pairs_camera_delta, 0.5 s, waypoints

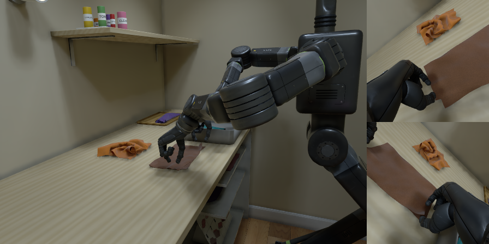R 74 71 1155, 2 98 17, -99 -1 16, 16, tips 15 25 124, 15 68 125, 7 44 74, -10 40 66, -21 39 59. L -36 132 941, 7 95 31, 93 5 -35, 9, tips 15 -30 123, 16 -63 124, 6 -43 73, -10 -40 65, -21 -39 59. Base. Camera 1191, -2 -97 -24

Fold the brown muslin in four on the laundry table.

R: position x=+1 y=+24 z=+7 rotation rx=-0.1 ry=-2.2 rz=-0.2 grip=-1 thumb thumb_x=+0 thumb_y=+0 thumb_z=+0 index index_x=+0 index_y=+0 index_z=+0 middle middle_x=+0 middle_y=+0 middle_z=+0 ring ring_x=+0 ring_y=+0 ring_z=+0 little little_x=+0 little_y=+0 little_z=+0 | L: position x=-1 y=+25 z=+7 rotation rx=+0.0 ry=-0.2 rz=+0.0 grip=+5 thumb thumb_x=-1 thumb_y=+4 thumb_z=+1 index index_x=-1 index_y=-4 index_z=+1 middle middle_x=+0 middle_y=+0 middle_z=+0 ring ring_x=+0 ring_y=+0 ring_z=+1 little little_x=+0 little_y=+0 little_z=+1 | base forward=+0 left=+0 turn_left=+0.0
